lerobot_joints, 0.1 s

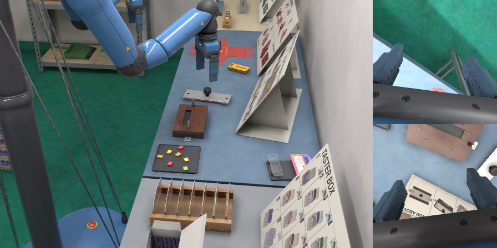R joints -16 19 94 0 -113 16, 524 -92 225, 0 0 -100, 0 100 0, 94. L joints 34 16 99 0 -115 -34, 445 456 225, 0 0 -100, 0 100 0, 94. Torso joints 845. Base. Camera -133 -1442 965, 33 78 -54, 92 -40 -1
{"right_j1.pos": -15.7, "right_j2.pos": 19.2, "right_j3.pos": 93.7, "right_j4.pos": 0.0, "right_j5.pos": -112.9, "right_j6.pos": 15.7, "right_grip.pos": 100, "left_j1.pos": 33.6, "left_j2.pos": 15.7, "left_j3.pos": 98.9, "left_j4.pos": 0.0, "left_j5.pos": -114.6, "left_j6.pos": -33.5, "left_grip.pos": 100, "t1.pos": 845.0, "forward.pos": 0.0, "left.pos": 0.0, "turn_left.pos": 0.0}

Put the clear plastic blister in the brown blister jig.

{"right_j1.pos": -15.7, "right_j2.pos": 19.2, "right_j3.pos": 93.7, "right_j4.pos": 0.0, "right_j5.pos": -112.9, "right_j6.pos": 15.7, "right_grip.pos": 100, "left_j1.pos": 33.6, "left_j2.pos": 15.7, "left_j3.pos": 98.9, "left_j4.pos": 0.0, "left_j5.pos": -114.6, "left_j6.pos": -33.6, "left_grip.pos": 100, "t1.pos": 845.0, "forward.pos": 0.0, "left.pos": 0.2, "turn_left.pos": 0.0}
